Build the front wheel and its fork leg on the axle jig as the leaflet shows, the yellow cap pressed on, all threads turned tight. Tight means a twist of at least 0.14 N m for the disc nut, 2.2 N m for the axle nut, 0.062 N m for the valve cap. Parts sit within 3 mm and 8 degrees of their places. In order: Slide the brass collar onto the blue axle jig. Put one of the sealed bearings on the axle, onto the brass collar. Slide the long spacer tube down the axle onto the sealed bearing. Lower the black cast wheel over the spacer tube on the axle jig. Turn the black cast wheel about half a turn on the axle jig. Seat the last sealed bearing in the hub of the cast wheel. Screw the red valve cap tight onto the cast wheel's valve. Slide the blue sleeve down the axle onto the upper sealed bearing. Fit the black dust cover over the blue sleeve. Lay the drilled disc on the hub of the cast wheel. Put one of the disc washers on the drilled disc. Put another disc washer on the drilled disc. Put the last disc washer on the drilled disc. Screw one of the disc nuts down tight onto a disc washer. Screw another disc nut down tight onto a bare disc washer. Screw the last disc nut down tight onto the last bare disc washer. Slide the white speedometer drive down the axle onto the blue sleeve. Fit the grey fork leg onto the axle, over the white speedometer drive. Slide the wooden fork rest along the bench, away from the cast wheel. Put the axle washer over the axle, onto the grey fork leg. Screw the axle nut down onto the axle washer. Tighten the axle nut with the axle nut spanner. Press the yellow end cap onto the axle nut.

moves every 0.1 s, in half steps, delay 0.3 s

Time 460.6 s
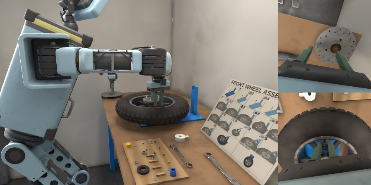C514 R523582504500600500414500450021e511518427 L444594647498600505475495597077e373516626

R499502498500394500500
R500500500500392500500e500496500
R500500500500392500500
R500498500499394498500
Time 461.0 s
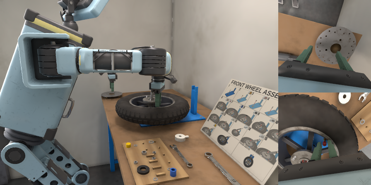C514 R523583504500600499477499403021e511518428 L444594647498600505475495597077e373515626

R502500499499392498500e500496500
R500500500500392500500
R500500500500400500500
R500500500500438500500
